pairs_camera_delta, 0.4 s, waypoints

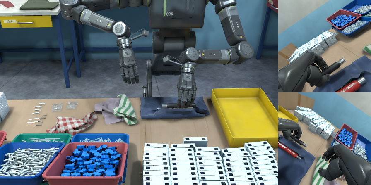R -18 -61 1308, 16 87 47, 12 45 -88, 30, tips 15 24 124, 21 69 125, 4 69 125, -13 70 122, -27 72 109. L 177 50 1288, -15 94 29, 5 -29 96, 18, tips 16 -29 124, 21 -62 125, 4 -62 126, -13 -59 122, -28 -59 110. Base. Camera 808, -1 -85 -53

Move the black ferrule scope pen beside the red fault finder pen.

R: position x=+0 y=+1 z=+0 rotation rx=-0.7 ry=+0.1 rz=-0.1 grip=+1 thumb thumb_x=+0 thumb_y=+0 thumb_z=+0 index index_x=+0 index_y=+0 index_z=+0 middle middle_x=+0 middle_y=+0 middle_z=+0 ring ring_x=+0 ring_y=+0 ring_z=+0 little little_x=+0 little_y=+0 little_z=+0 | L: position x=-5 y=-27 z=+53 rotation rx=-11.3 ry=+0.6 rz=+1.0 grip=-15 thumb thumb_x=+1 thumb_y=-14 thumb_z=-4 index index_x=-1 index_y=+6 index_z=-2 middle middle_x=-1 middle_y=+4 middle_z=-2 ring ring_x=+0 ring_y=+2 ring_z=+0 little little_x=+0 little_y=+0 little_z=+0 | base forward=+0 left=+0 turn_left=+0.0
